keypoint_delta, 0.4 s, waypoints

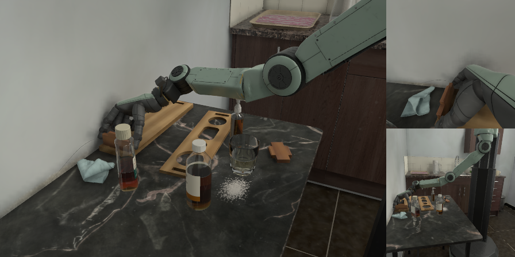R -222 507 878, -33 70 -63, -89 -1 46, 72, tips 20 -6 149, 20 117 150, 8 53 82, -14 50 73. Base. Camera 548, 0 47 88, 100 0 0

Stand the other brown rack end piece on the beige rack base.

R571373476473497502489494512t500501500i500499500m500500507r500498507 B500500500
